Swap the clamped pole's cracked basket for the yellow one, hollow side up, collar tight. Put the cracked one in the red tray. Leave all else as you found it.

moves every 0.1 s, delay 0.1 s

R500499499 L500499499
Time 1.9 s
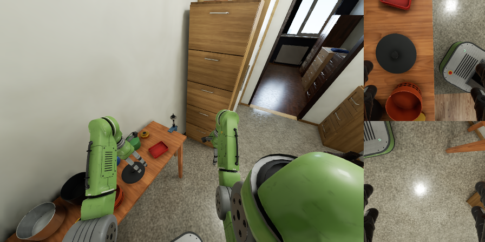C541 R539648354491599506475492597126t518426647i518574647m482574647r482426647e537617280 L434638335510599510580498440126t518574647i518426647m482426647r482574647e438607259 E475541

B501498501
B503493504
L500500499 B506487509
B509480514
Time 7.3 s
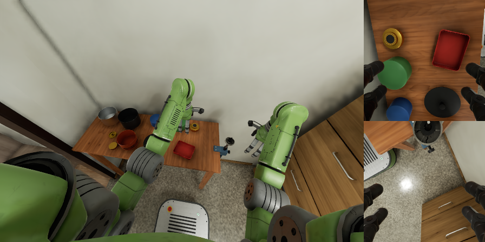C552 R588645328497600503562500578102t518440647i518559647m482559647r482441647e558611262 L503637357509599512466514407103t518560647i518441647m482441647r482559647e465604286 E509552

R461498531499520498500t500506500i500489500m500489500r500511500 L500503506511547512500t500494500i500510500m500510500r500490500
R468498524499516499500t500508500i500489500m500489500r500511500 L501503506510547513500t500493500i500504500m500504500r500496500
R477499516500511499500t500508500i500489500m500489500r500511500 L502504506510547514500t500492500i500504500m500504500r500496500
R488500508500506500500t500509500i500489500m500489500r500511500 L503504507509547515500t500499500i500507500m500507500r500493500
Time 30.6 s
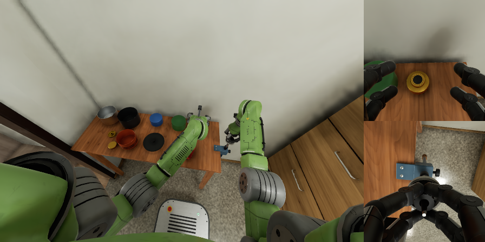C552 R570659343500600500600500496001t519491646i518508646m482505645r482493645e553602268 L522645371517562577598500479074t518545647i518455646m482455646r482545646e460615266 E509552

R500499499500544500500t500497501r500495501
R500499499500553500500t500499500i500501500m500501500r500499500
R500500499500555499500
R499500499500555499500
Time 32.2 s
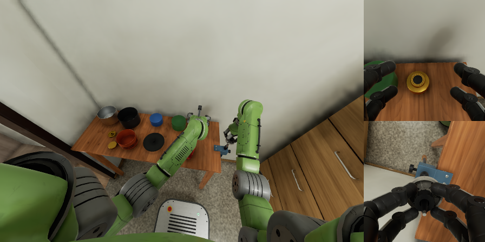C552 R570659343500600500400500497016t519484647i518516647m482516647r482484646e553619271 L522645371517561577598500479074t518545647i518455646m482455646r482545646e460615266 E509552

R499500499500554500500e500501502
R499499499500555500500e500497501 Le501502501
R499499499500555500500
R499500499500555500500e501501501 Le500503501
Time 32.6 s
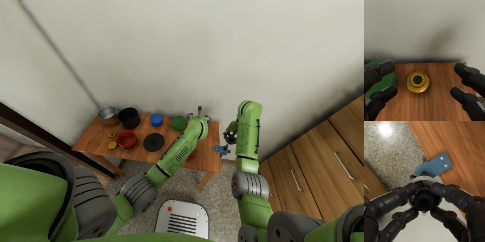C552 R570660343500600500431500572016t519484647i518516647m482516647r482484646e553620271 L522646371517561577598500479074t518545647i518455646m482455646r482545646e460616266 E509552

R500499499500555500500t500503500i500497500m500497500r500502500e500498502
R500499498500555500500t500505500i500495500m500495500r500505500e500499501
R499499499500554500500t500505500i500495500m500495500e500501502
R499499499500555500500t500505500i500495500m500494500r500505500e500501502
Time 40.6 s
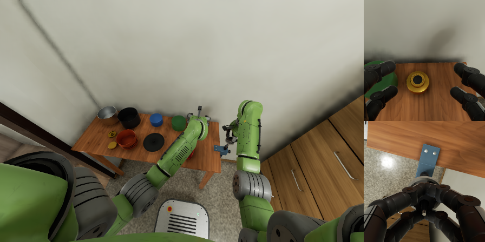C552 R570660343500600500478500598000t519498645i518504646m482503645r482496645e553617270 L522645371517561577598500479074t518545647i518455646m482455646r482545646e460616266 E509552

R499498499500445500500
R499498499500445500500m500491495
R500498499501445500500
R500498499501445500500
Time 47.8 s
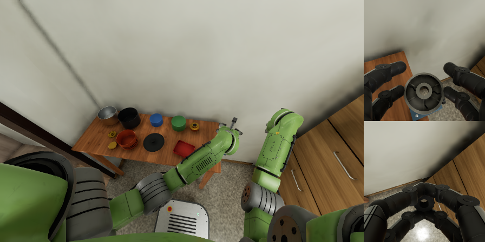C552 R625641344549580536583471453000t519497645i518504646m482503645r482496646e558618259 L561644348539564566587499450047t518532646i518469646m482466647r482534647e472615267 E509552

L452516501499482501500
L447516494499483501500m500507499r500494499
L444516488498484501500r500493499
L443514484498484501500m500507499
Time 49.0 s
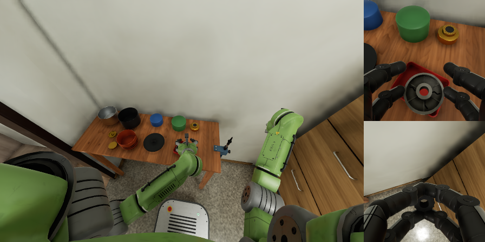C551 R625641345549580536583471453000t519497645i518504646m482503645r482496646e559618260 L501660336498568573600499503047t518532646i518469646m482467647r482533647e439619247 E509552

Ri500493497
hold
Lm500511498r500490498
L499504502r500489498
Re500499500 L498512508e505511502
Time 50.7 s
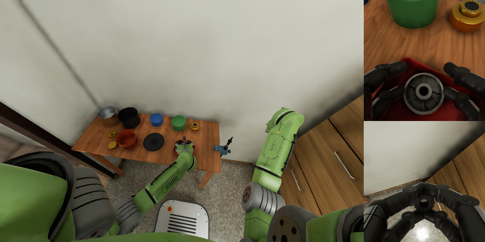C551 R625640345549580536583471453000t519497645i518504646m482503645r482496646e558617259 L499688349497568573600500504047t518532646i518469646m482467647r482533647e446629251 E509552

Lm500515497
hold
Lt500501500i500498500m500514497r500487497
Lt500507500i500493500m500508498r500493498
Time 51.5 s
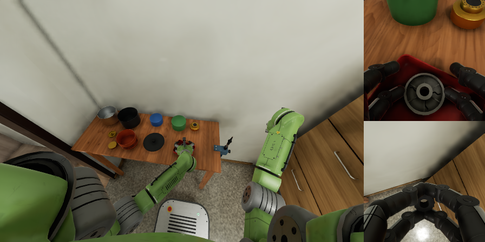C551 R625640345549580536583471453000t519497645i518504646m482503645r482496646e558617259 L499690349497568573600500504065t518540646i518460646m482467646r482535646e447629251 E509552

Lm500498500r500501500
Lm500497500r500502500
Lm500496500r500503500
Lm500496501r500504501
Lm500495501r500504501
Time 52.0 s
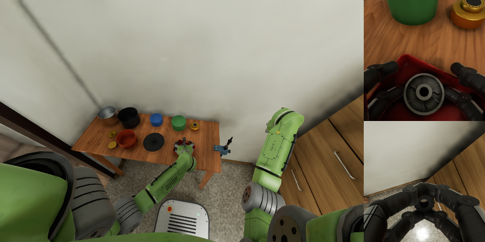C551 R625640345549580536583471453000t519497645i518504646m482503645r482496646e558617259 L499690349497568573600500504066t518541646i518459646m482464646r482536646e446629251 E509552

Lm500495501r500505501
hold
Lm500496500r500504500
hold
Lm500497500r500503500
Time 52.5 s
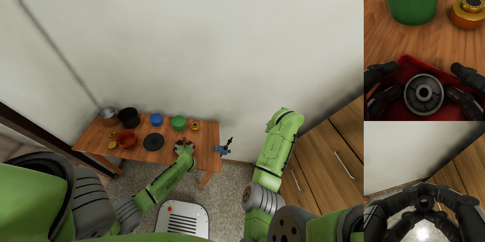C551 R625640345549580536583471453000t519497645i518504646m482503645r482496646e558617260 L499690349497568573600500504066t518541646i518459646m482460647r482540647e446629251 E509552

L500493499m500497500
L500482499
L500467500m500501500r500500501
R499499499 L499456500r500499500
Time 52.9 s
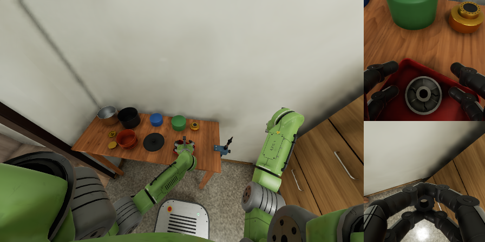C552 R625640345549580536583471453000t519497645i518504646m482503645r482496646e558617259 L499685348497568573600500504066t518541646i518459646m482457647r482542647e446628251 E509552

L498450501
L495448504500499500500t500501500i500499500
L486454514499496500500t500504500i500496500m500497500r500503500
L474464526498493500500
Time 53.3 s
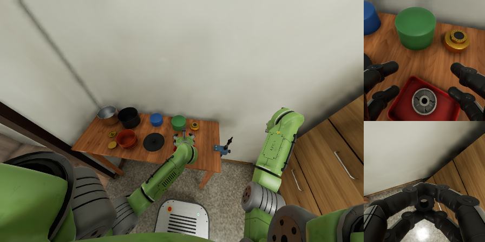C551 R625640345549580536583471453000t519497645i518504646m482503645r482496646e559617260 L498663350497569573600500504067t518541646i518459646m482458647r482541647e445623250 E509552

L465478536498491500500r500503500
L459491543498489500500
L455498544498488500500
L453500541498488500500
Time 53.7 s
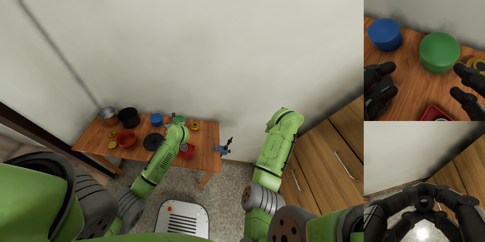C551 R625640345549580536583471453000t519497645i518504646m482503645r482496646e558617260 L482656367487572569598500519073t518545646i518456646m482456647r482544647e450620256 E509552

L450500536499488500500
L446501531499488499500
L442501523498487499500
L439501515498487499500
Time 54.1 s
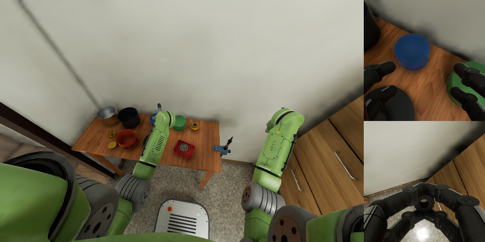C552 R625640344549580536583471453000t519497645i518504646m482503645r482496646e558617259 L460657382476574563593499536073t518545646i518455646m482455647r482545647e453620268 E509552

L437501506499487500500e492495511
L437501498499487500500
L437501492498487499500
L438502489498487499500
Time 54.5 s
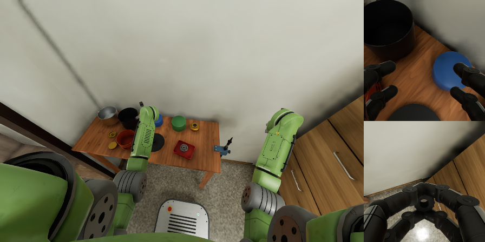C552 R625641344549580536583471453000t519497645i518504646m482503645r482496646e558617259 L432659384466576555585499553073t518545646i518455646m482455647r482545647e450619273 E509552

L438501488499486499500
L438501487498485499500
L439501485498485499500
L439502483498485499500
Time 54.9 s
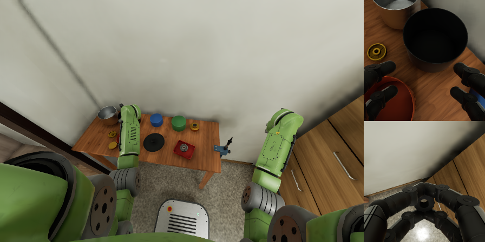C552 R625641344549580536583471453000t519497645i518504646m482503645r482496646e558617259 L405659379458579545572499569073t518545646i518455646m482455647r482545647e445619275 E509552

L442502482498485499500
L448501483498486499500
L458501486499488500500
L470500490499491500500
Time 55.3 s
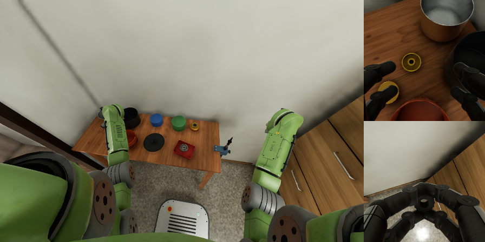C552 R625641344549580536583471453000t519497645i518504646m482503645r482496646e559617259 L381660372452581533556499583073t518545646i518455646m482455647r482545647e438618279 E509552

L483500494499495500500
L494499497500498501500
hold
hold
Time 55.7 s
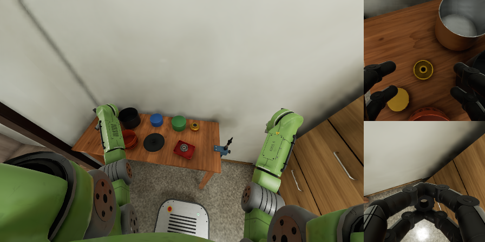C552 R625641344549580536583471453000t519497645i518504646m482503645r482496646e559617259 L374661370449581529551500586073t518545646i518455646m482455647r482545647e436617281 E509552

hold
hold
hold
L501500500
hold
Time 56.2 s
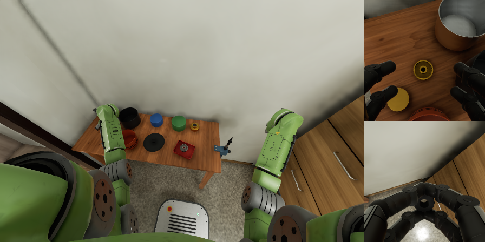C552 R625641344549580536583471453000t519497645i518504646m482503645r482496646e559617259 L374660370449581530551500586073t518545646i518455646m482455647r482545647e436617281 E509552

hold
L499500499
L495507501
L489516504
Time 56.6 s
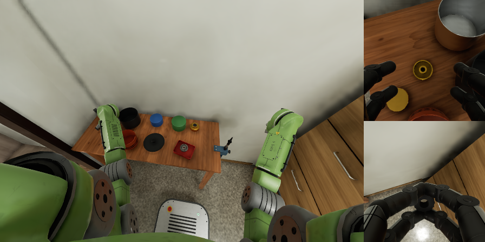C552 R625641344549580536583471453000t519497645i518504646m482503645r482496646e559617259 L374661371449581530551500586073t518545646i518455646m482455647r482545647e436617281 E509552

L483526507
L479532510
L480534510
L483531508
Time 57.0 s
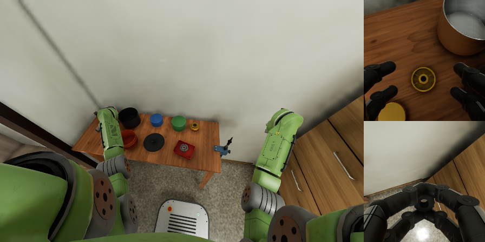C552 R625641344549580536583471453000t519497645i518504646m482503645r482496646e559617259 L366673375449581529550501586073t518545646i518455646m482455647r482545647e432619286 E509552

L489526504
L494521501
L498520500
L500520500
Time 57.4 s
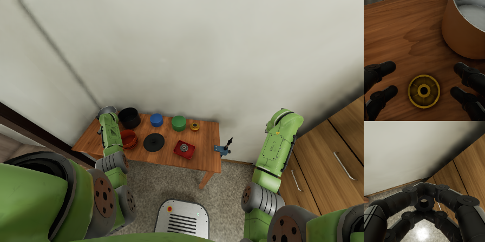C552 R625641344549580536583471453000t519497645i518504646m482503645r482496646e559617259 L362685377449581529550501586073t518545646i518455646m482455647r482545647e429621290 E509552

L500519499
L501516499
L501509499
hold
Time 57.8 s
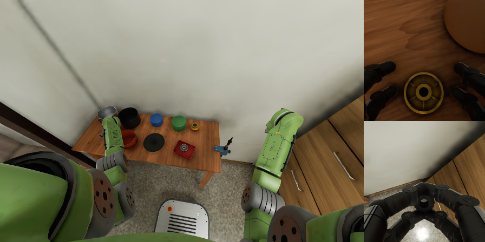C552 R625641344549580536583471453000t519497645i518504646m482503645r482496646e559617259 L362692377449581530551500586073t518545646i518455646m482455647r482544646e428623292 E509552

hold
Lt500494500i500506500m500506500r500494500
Lt500489500i500512500m500511500r500488500
Lt500488500i500512500m500512500
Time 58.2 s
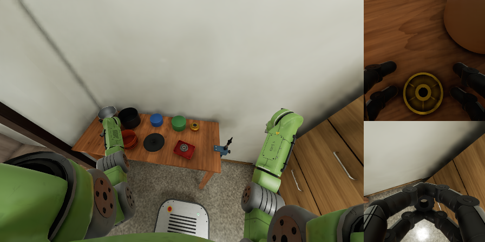C552 R625641344549580536583471453000t519497645i518504646m482503645r482496646e559617259 L362692378449581530551500586068t518541647i518458646m482457646r482543646e428623292 E509552

Lt500498500i500503500m500504500r500496500
Lt500494499i500508499m500509499r500491499
Lt500494499i500509499m500510499r500490499
Li500509499m500510499r500490499
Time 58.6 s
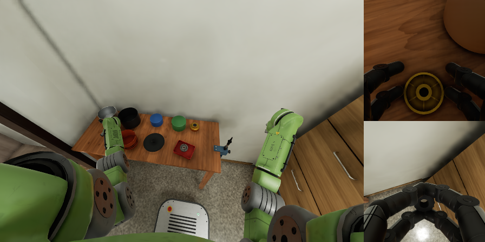C552 R625641344549580536583471453000t519497645i518504646m482503645r482496646e558617259 L362692378449581530551500586048t518532646i518468646m482465646r482535646e428623292 E509552

Lt500496500i500506499m500509499r500490499
L500496498t500503501i500495501m500503500r500497500
L500485498
L500470499m500504500r500496500
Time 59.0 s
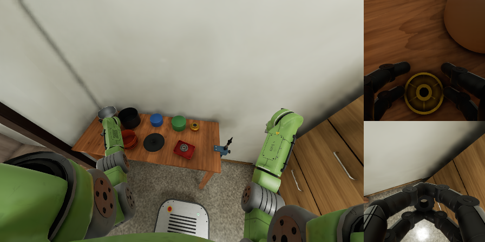C552 R625641344549580536583471453000t519497645i518504646m482503645r482496646e559617259 L362691377449581530551500586041t518529646i518472646m482466646r482534647e428623291 E509552

L500457499
L500449498m500505500r500495500
L500445499r500494500
L502444500m500506500
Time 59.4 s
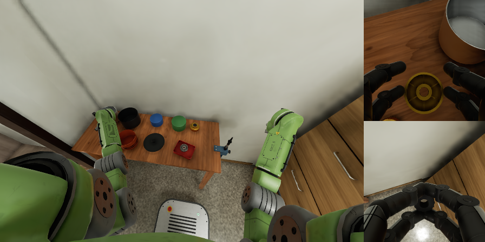C552 R625641344549580536583471453000t519497645i518504646m482503645r482496646e559617259 L362672377449581530551500586047t518531647i518469647m482466647r482534647e429619289 E509552

L504444500r500494499
L514449502499504499500m500507499r500493499
L530457505499509499500
L546470507499512499500m500508499
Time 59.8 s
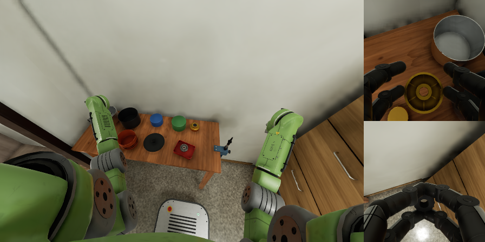C552 R625641344549580536583470453000t519497645i518504646m482503645r482496646e559617259 L367650378451581532555500584047t518531647i518468647m482466647r482534647e430612289 E509552

L558485510499515499500r500492498
L564495511499517499500m500508498
L566499510500518499500m500509498
L566500509500517499500r500491498
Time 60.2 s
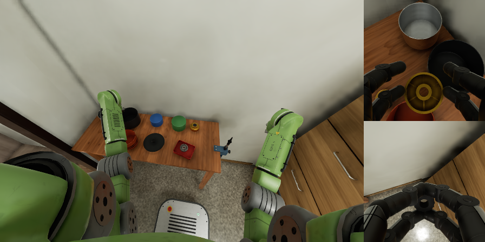C552 R625641344549580536583471453000t519497645i518504646m482503645r482496646e558617259 L392644383460582542572500569047t518531647i518468647m482466647r482534647e437611285 E509552

L565500508500516500500m500509498
L565500507500516500500m500510498r500490498
L566500506500515499500
L566500505500515499500r500490498
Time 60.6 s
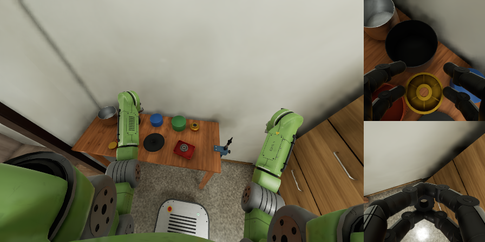C552 R625641344549580536583471453000t519497645i518504646m482503645r482496646e558617259 L420644386470581550587501550047t518531647i518468647m482466647r482534647e445613281 E509552

L566500504500515499500m500511498r500489498
L566500502500514499500
L566500499500514499500
Re500501501 L566500496500514499500m500512498r500488498e513496498
